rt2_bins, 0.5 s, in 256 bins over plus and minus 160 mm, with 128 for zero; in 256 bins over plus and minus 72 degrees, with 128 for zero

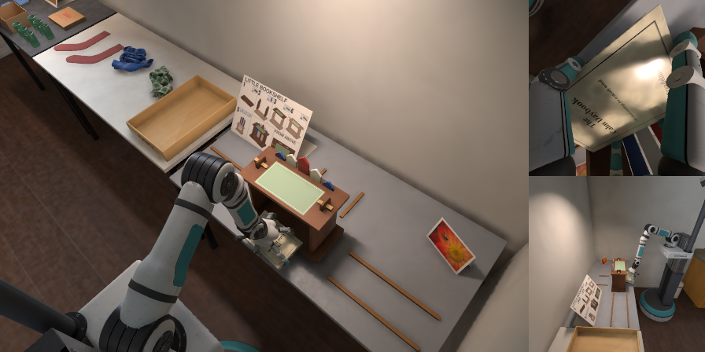R 579 142 94, 39 4 -92, 92 -8 38, 141, tips 0 -82 147, 106 -34 135, 46 61 148, -46 61 148, -108 -35 133. Base. Camera 143 -369 1365, 39 46 -79, 67 -73 -9

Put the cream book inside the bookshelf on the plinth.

0 163 137 121 123 127 133 53 128 128 128 128 128 128 128 128 128 128 128 128 128 128 128 128 128 128
